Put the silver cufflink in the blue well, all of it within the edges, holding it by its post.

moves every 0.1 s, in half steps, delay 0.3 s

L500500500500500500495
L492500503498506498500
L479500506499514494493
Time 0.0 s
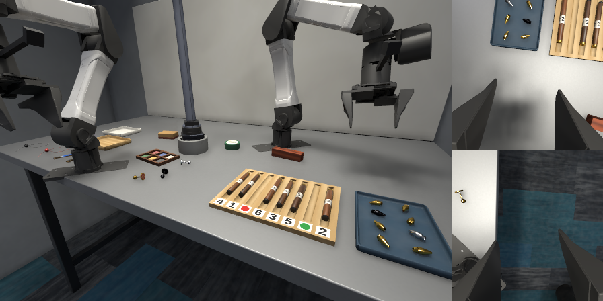C520 R413521344521594472479476405075 L576529356482590460417508555075

L457502512495530490500
L434504519492548481495
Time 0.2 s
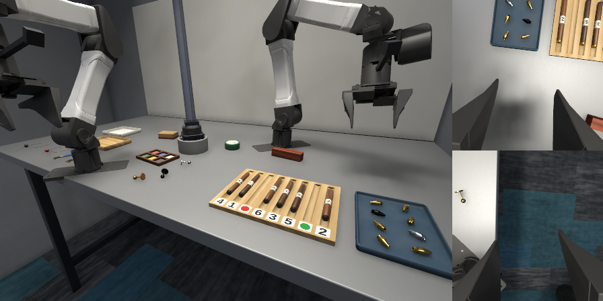C520 R413521344521594472479476405075 L576529356482590460417508555070

L424506526490562477500
L423504528488566475494
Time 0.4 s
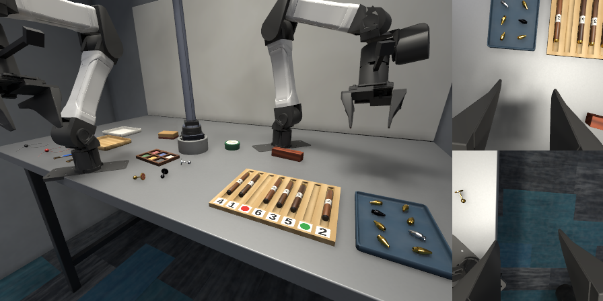C520 R413521344521594472479476405075 L574529357482590460420510559064

L428504526486568477500
L432504526486566477495
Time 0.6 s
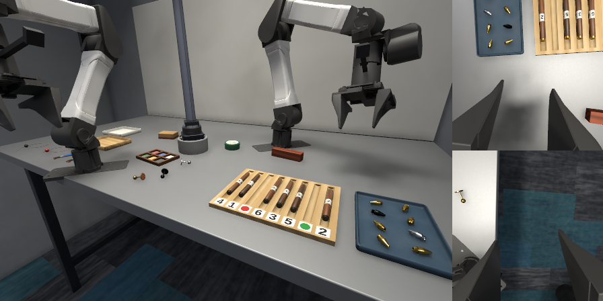C520 R413521344521594472479476405075 L567530359481590460432517572059

L436506525486566477500
L438506523486566477494
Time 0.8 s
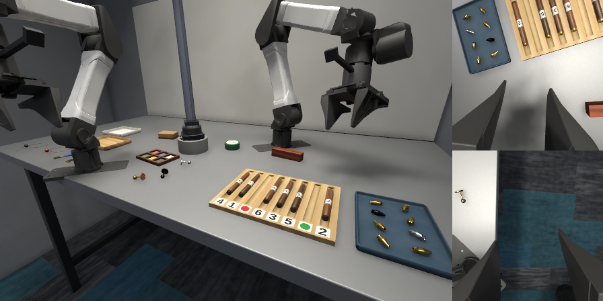C520 R413521344521594472479476405075 L560530361479590461451525584053

L440504521484566479500
L442504521482566478495
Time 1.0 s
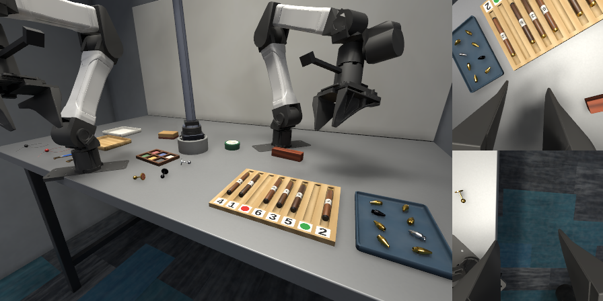C520 R413521344521594472479476405075 L553531364477590462473532591048

L442506521482566478500
L442506519480568478494
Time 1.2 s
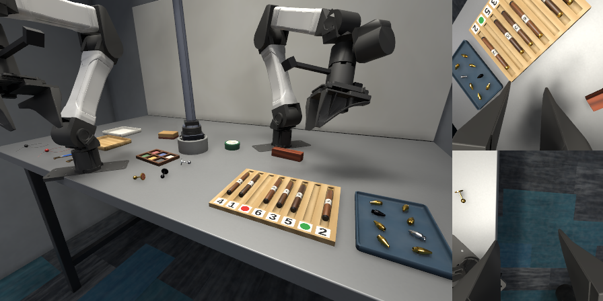C520 R413521344521594472479476405075 L549531365476590462490536593042

L444504519480568478500
L444504519478566480495
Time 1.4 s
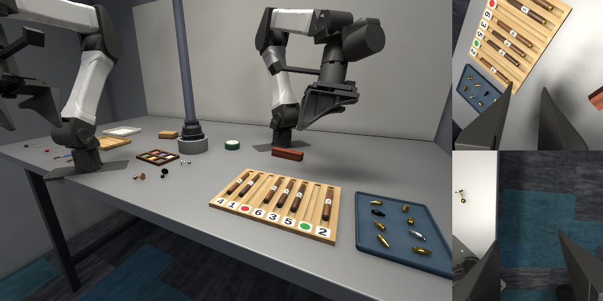C520 R413521344521594472479476405075 L542531368473589463518543589037

L444504519477566482500
L444506519477566482494
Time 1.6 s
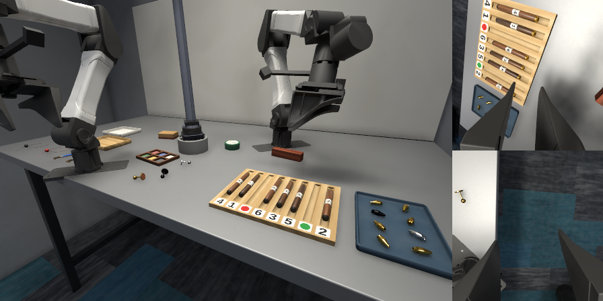C520 R413521344521594472479476405075 L537532369472589463535545582031

L444506519477566482500
L446506520475564482495
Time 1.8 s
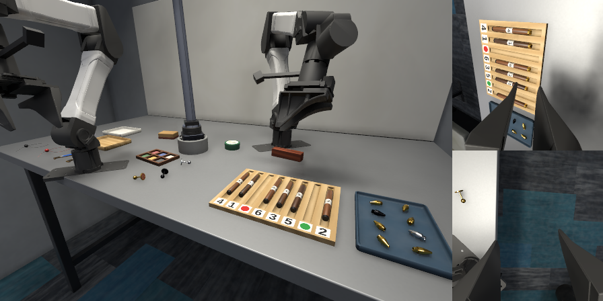C520 R413521344521594472479476405075 L532532371470588463555548569026

L444508519473566484500
L442508519473566486500
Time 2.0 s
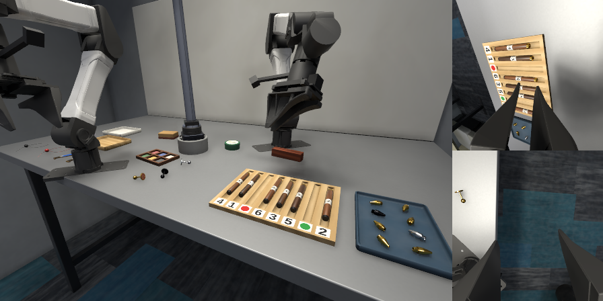C520 R413521344521594472479476405075 L527532373466587464571549551020

L440508519473566486500
L442506519473564486500
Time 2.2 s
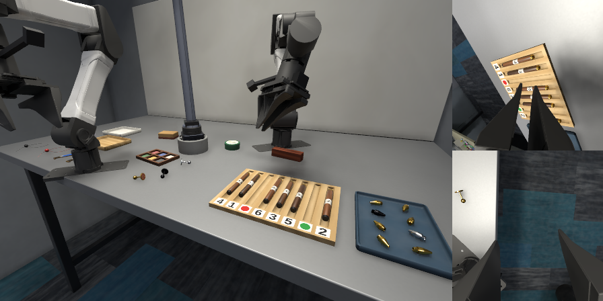C520 R413521344521594472479476405075 L520533375463586465585547525015

L440508519471564488500
L438510519471566489500
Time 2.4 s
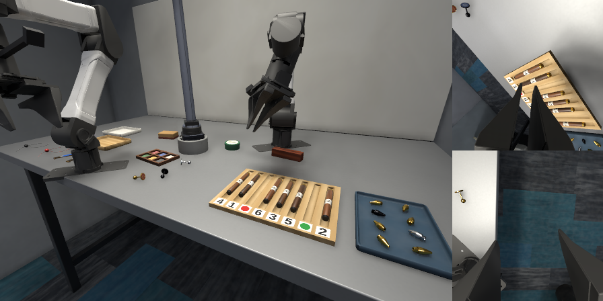C520 R413521344521594472479476405075 L515534377459585466590544502015

L436512521471566489500
L434512523469564491500
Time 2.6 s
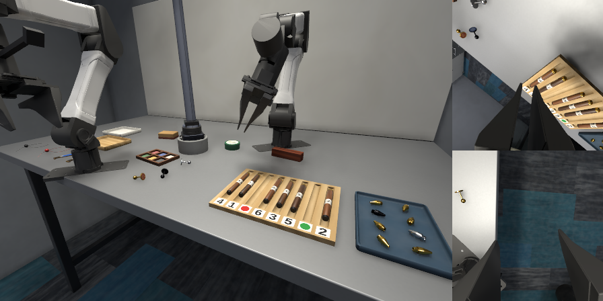C520 R413521344521594472479476405075 L509534379456584467590539479015

L432512524469564491500
L428514524468564493500
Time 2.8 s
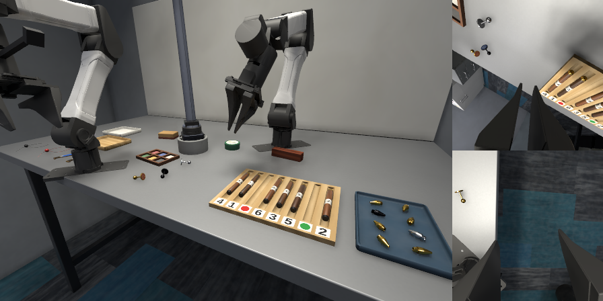C520 R413521344521594472479476405075 L503535380452582469584533457015

L424518526468564495500
L417522529466566497500
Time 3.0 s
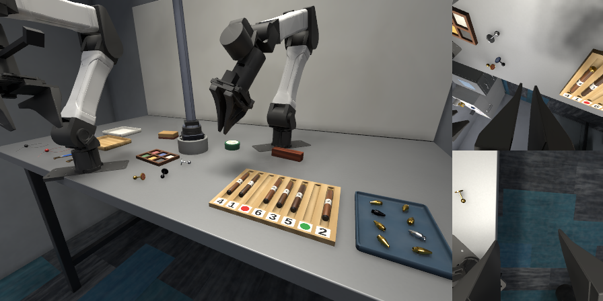C520 R413521344521594472479476405075 L497536383448581472574526437015

L421530529470556497500
L430540526478540498500
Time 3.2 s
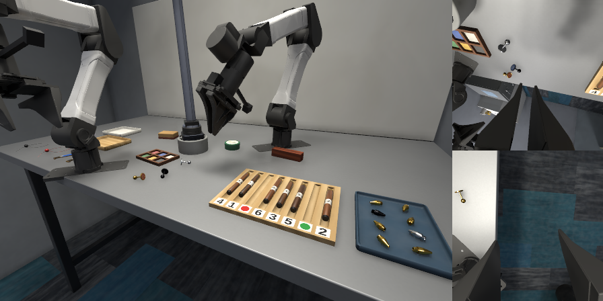C520 R413521344521594472479476405075 L490538385444579475559517421015

L450538518488522499500
L473530508
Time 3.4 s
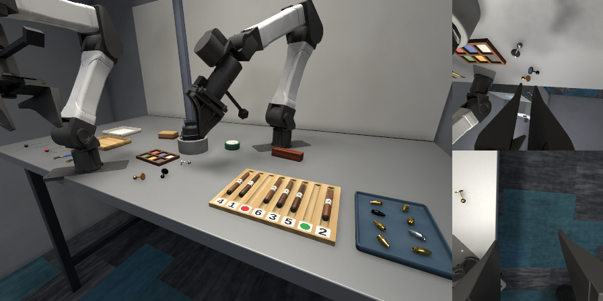C520 R413521344521594472479476405075 L482540388440577479541507409015

L490518501
hold
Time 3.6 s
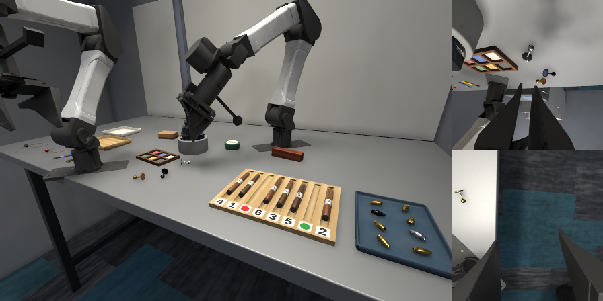C520 R413521344521594472479476405075 L476544390438576481531501405015

hold
L500504498
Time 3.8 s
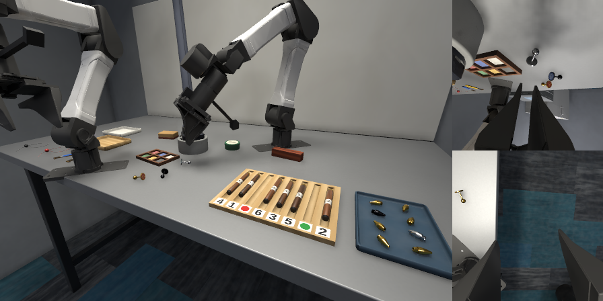C520 R413521344521594472479476405075 L474546390438576482529500404015

L498514496498502500500
L495528492
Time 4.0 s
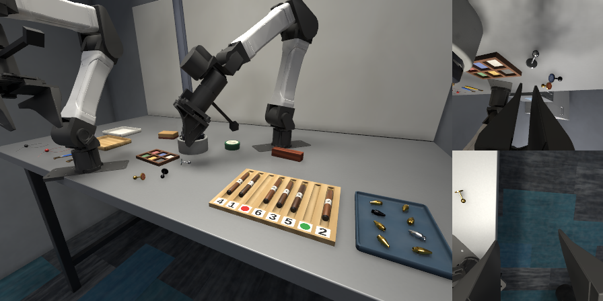C520 R413521344521594472479476405075 L474547390438576482529501404015

L491536491500502500500
L489540491
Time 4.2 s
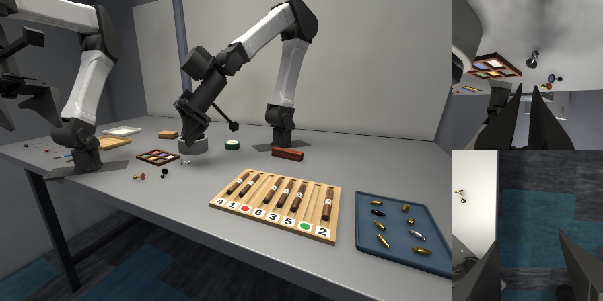C520 R413521344521594472479476405075 L474547390438576482528500404015

L487538493500502500500
L488536495
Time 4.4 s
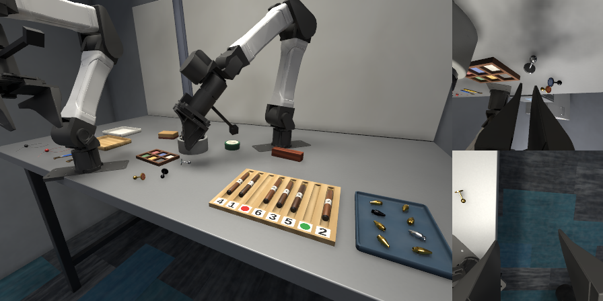C520 R413521344521594472479476405075 L473550389438576482528500404015

L492528495
L496518498
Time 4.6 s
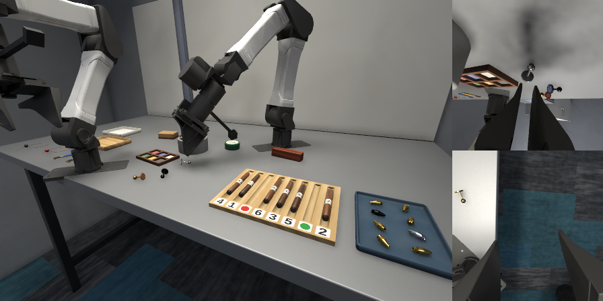C520 R413521344521594472479476405075 L472554389438576482528500404015

hold
L498504500
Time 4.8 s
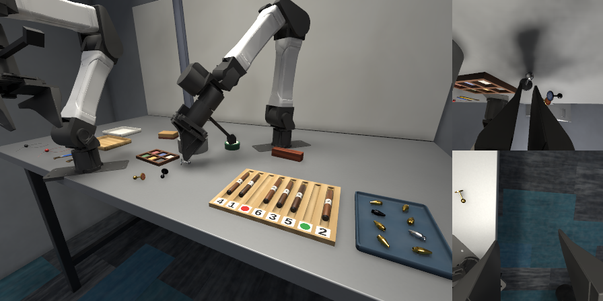C520 R413521344521594472479476405075 L471557388438576482527500404015

hold
hold
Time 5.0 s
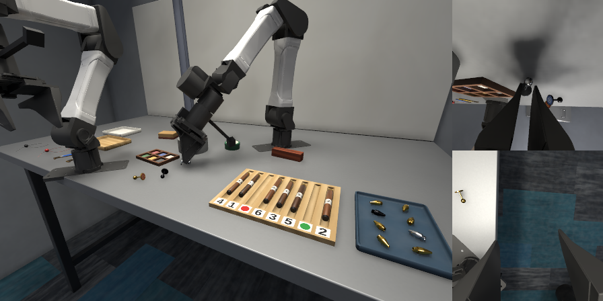C520 R413521344521594472479476405075 L471558388438576482527500404015

L500500500500502500497
hold
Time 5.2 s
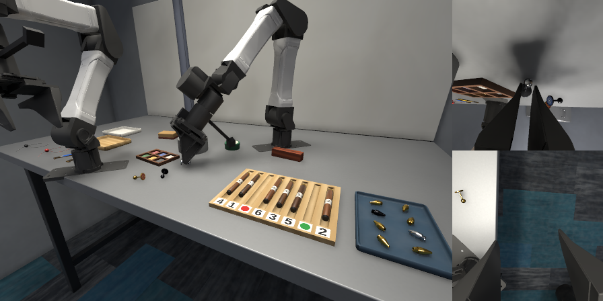C520 R413521344521594472479476405075 L471559388438576482527500404015

L500500500500500500497
hold
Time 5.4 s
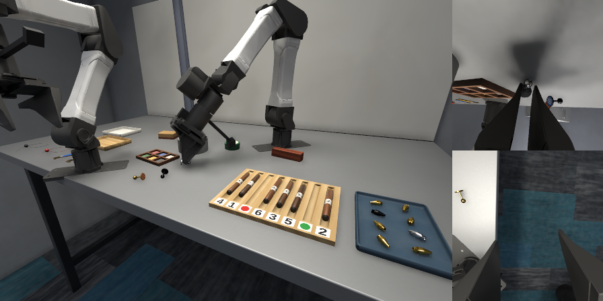C520 R413521344521594472479476405075 L471559388438576482527500404015

L500500500500500500497
hold
